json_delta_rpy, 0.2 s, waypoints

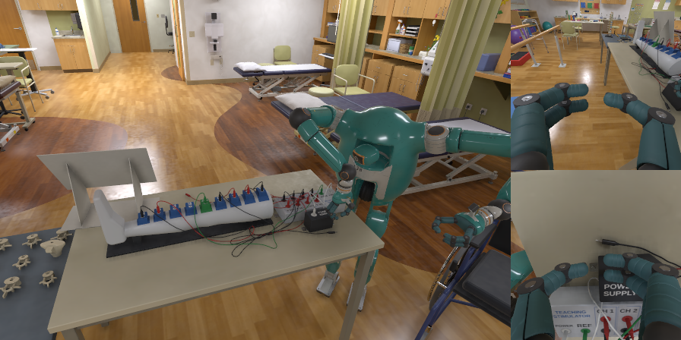R 380 -48 83, -2 0 -100, 76 -66 -1, 19, tips 0 -18 129, 12 18 131, -12 18 130. L 524 310 253, 69 -67 -28, -70 -72 -1, 19, tips 0 19 130, 12 -17 130, -12 -17 130. Base. Camera 1488 156 912, -76 -44 -49, -51 86 2

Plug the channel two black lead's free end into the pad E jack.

{"right": {"position": {"x": 2.6, "y": 0.4, "z": -6.2}, "rotation": {"roll": 0.3, "pitch": -0.1, "yaw": 0.0}, "thumb": {"thumb_x": 0.0, "thumb_y": -0.7, "thumb_z": 0.6}, "index": {"index_x": 0.0, "index_y": 0.8, "index_z": 0.0}, "middle": {"middle_x": 0.0, "middle_y": 0.3, "middle_z": 0.3}}, "left": {"position": {"x": 0.1, "y": -0.9, "z": -0.4}, "rotation": {"roll": 0.0, "pitch": -0.1, "yaw": -0.2}, "thumb": {"thumb_x": 0.0, "thumb_y": 0.9, "thumb_z": 0.4}, "index": {"index_x": 0.0, "index_y": -0.5, "index_z": 0.0}, "middle": {"middle_x": 0.0, "middle_y": -0.4, "middle_z": 0.2}}, "base": {"forward": -0.1, "left": 0.1, "turn_left": 0.0}}
